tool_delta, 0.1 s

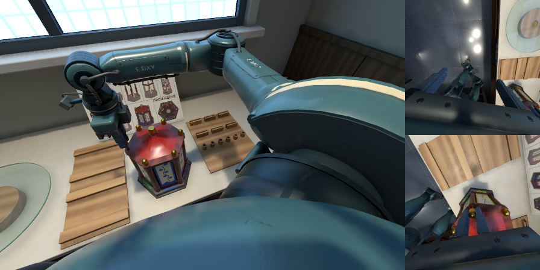R -229 359 303, -1 100 -1, -21 0 98, 16. L -422 172 -153, 1 100 0, -6 0 100, 110. Base. Head -49 48. Camera 1371, 0 74 67, 100 0 0

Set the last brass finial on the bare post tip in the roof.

R500500505500500500484 B500500500 E500500
